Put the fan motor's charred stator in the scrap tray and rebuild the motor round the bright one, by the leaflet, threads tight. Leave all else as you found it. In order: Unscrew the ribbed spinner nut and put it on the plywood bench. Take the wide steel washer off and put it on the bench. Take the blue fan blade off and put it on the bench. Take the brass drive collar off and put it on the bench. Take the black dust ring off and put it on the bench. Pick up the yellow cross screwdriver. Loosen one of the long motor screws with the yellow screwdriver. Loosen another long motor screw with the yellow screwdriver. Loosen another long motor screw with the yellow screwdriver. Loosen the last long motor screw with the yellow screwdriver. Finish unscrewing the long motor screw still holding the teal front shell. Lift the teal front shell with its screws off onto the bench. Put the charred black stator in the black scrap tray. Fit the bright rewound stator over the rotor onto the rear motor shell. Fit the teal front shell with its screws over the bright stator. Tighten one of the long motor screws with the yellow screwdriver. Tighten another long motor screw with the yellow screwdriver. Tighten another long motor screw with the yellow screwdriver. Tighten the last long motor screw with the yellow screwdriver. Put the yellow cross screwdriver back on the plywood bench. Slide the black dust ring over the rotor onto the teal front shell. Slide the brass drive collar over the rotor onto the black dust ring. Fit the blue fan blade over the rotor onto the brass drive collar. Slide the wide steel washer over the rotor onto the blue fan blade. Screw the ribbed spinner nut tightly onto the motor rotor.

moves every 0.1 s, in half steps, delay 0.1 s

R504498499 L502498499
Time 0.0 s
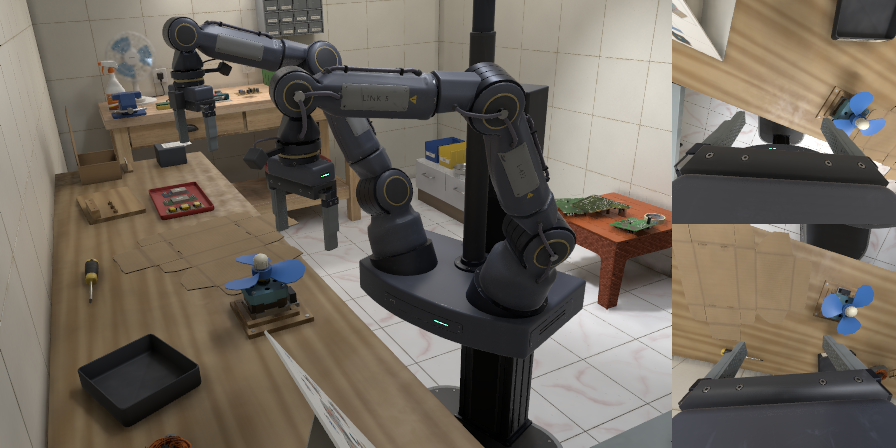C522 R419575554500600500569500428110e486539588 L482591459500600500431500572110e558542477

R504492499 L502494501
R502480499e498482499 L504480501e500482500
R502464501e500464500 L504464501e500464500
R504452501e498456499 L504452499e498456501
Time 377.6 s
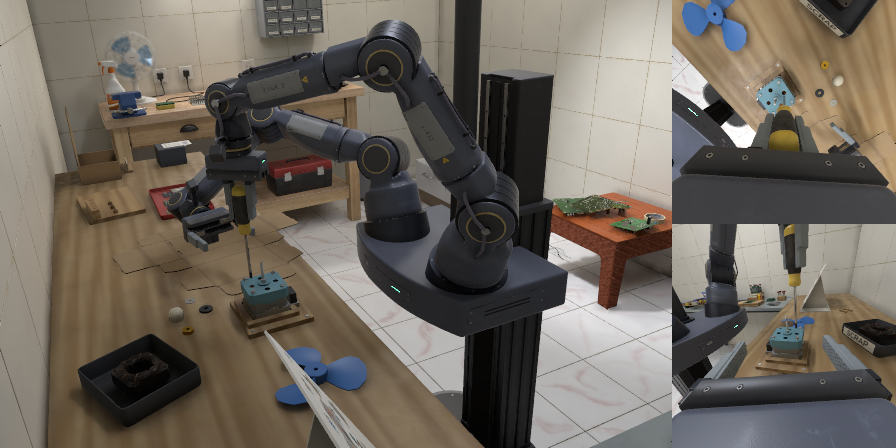C522 R433626542563507423422500437110e450577623 L447601513500600500400500506029e520525489

L487500520500398500500
L488500518500398500500
L495500512501398502500
L499502504501404502500
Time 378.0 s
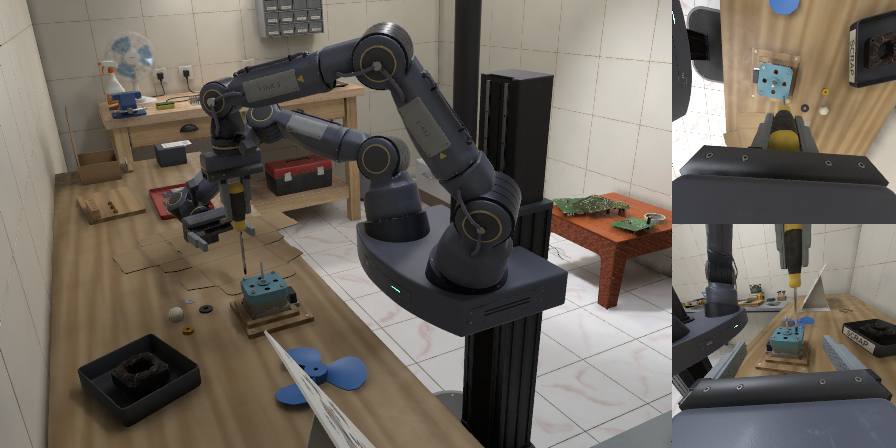C522 R433626542563507423422500437110e450577623 L444601517500600500423500436029e518525497

L502502499500426500500
L502502499500452500500e496502507
L502500499500476500500
hold
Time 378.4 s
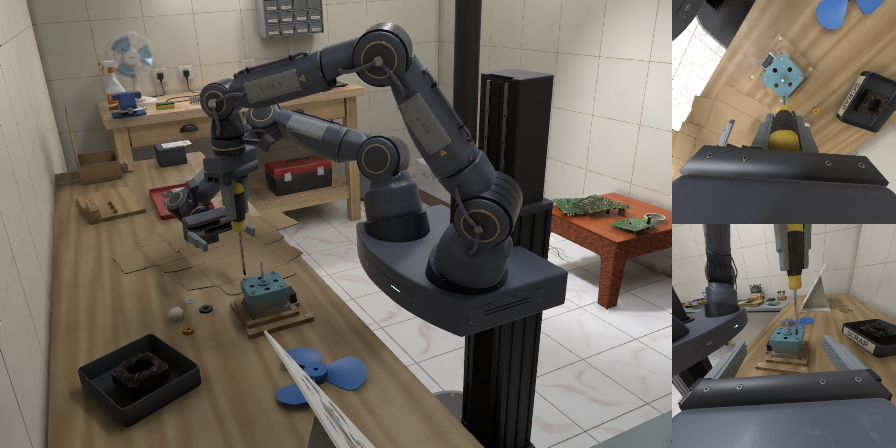C522 R433626542563507423422500437110e450577623 L444602517500600500454500411029e518525499

hold
L504498499500500500500
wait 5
L502504501
L503510503
L503512503
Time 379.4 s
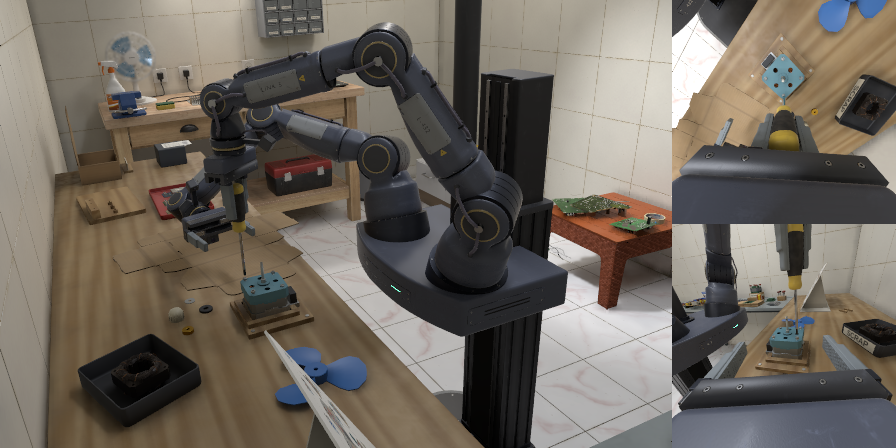C522 R433626542563507423422500437110e450577623 L444603517500600500454500411029e518525500

L502510499500508500500
L501506498500550500500
L503506497500594500500
L503506497500616500500
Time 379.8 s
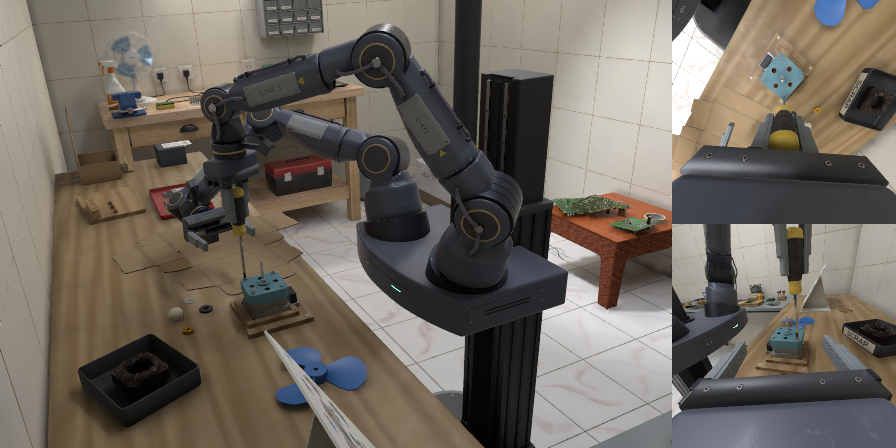C522 R433626542563507423422500437110e450577623 L444604518500600499434499425029e517526497

L501506498502620499500
L501504498502622499500
L502504499500622500500
L502504499500622500500
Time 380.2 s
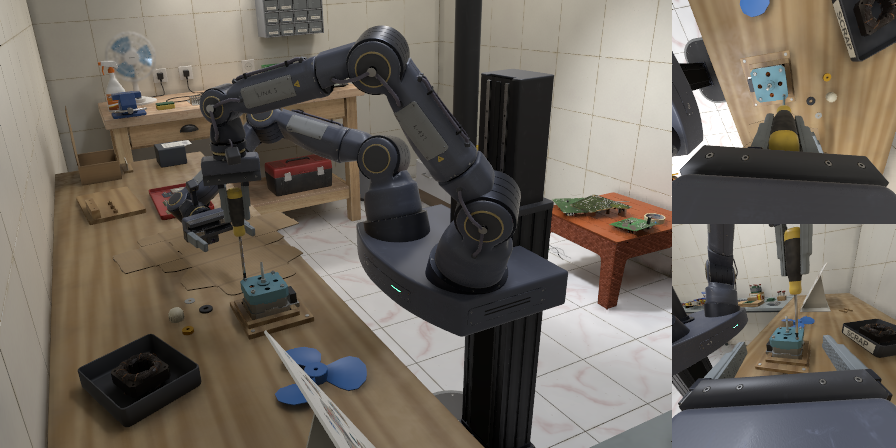C522 R433626542563507423422500437110e450577623 L443604517500600500400500504029e515527491

L502504499500622500500
L502504499502622499500e483516465
L502504499502620499500
L502504499502620499500
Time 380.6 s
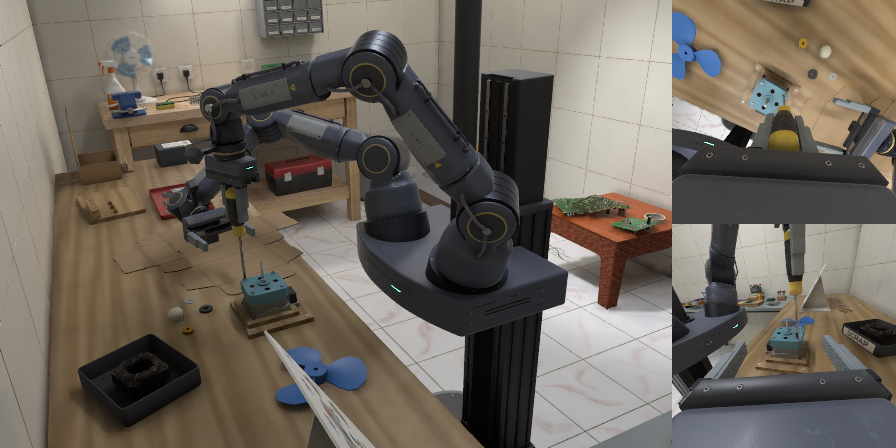C522 R433626542563507423422500437110e450577623 L443604517500600499441500580029e513530485

L502504501500622500500
L502504501500620500500
L502504499502620499500
L502504499502624499500
